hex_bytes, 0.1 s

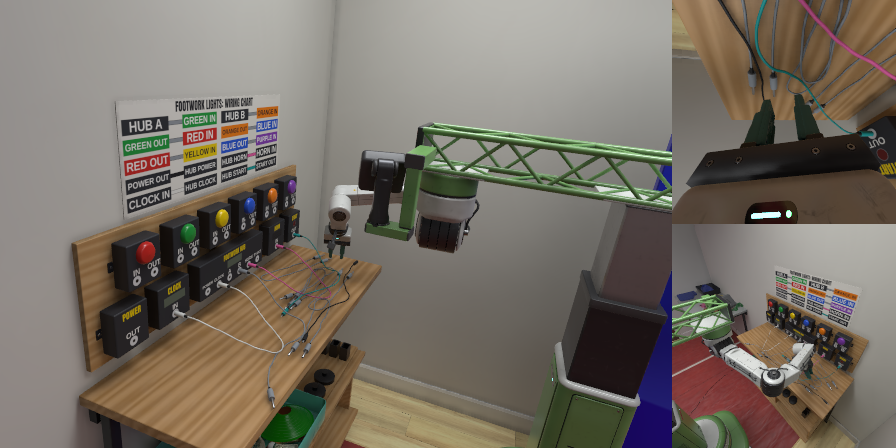R 57 651 1527, 3 91 42, -100 0 6, 30. Base. Camera 753, 3 33 94, 100 -9 0

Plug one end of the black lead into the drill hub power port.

6ED7778AB83F7F68C1AE1800800800
